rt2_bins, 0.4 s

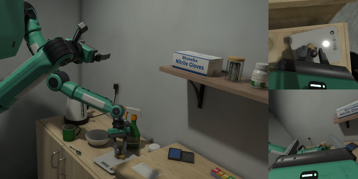R 630 -109 617, 18 98 -7, 94 -19 -28, 110. L 689 146 59, 21 -30 -93, -81 -59 0, 39. Camera 1010 -1068 779, -21 93 -29, 97 24 7

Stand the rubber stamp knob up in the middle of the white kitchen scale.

0 128 128 128 128 128 128 0 122 137 167 128 128 128 69
